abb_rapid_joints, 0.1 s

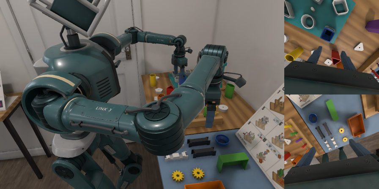R joints 96 23 -85 87 -84 98 -115, 483 -68 250, 0 0 -100, 0 -100 0, 110. L joints 80 80 -84 99 -92 87 -134, 411 453 141, -1 0 -100, 46 -89 0, 61. Torso joints 406. Base. Camera 359 -596 660, -15 83 -53, 99 13 -7
T_ROB_R: MoveAbsJ [96.4,22.6,-84.9,87.3,-84.3,97.8,-114.6], vmax, fine, tool0;
T_ROB_R: g_MoveTo 110.0;
T_ROB_L: MoveAbsJ [79.9,80.0,-84.2,98.9,-92.4,86.5,-133.8], vmax, fine, tool0;
T_ROB_L: g_MoveTo 61.4;
Set_torso [405.9];
Set_base [0.0,0.0,0.0];

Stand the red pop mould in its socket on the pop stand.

T_ROB_L: MoveAbsJ [79.0,81.3,-84.0,105.7,-92.4,86.4,-118.9], vmax, fine, tool0;
